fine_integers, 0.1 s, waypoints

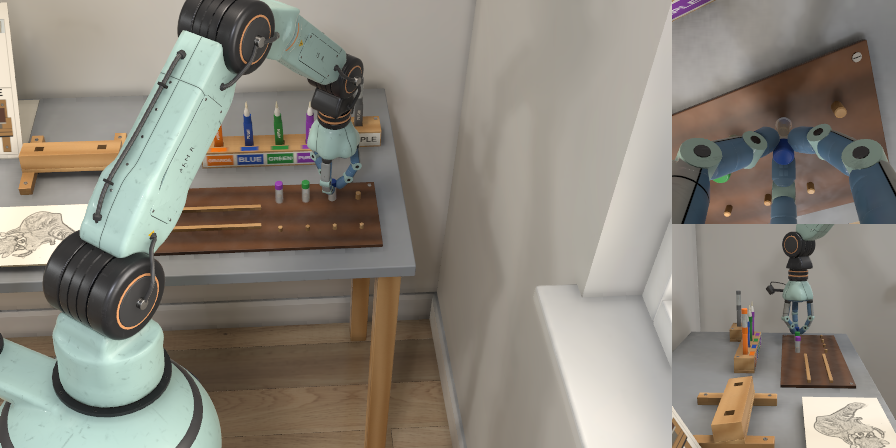R 525 -81 850, 0 1 -100, -39 -92 0, 9, tips 0 -13 146, 11 6 146, -11 6 147. Base. Camera -658 -606 2015, 65 29 -70, 41 -91 1
52504,-8097,84959,-30726,6285,46,902,0,-1263,14628,1055,586,14627,-1122,622,14681,0,0,0

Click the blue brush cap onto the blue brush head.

52734,-7162,87766,-30754,6147,43,0,0,248,13820,-690,-412,13445,915,-514,13349,-14,24,-3
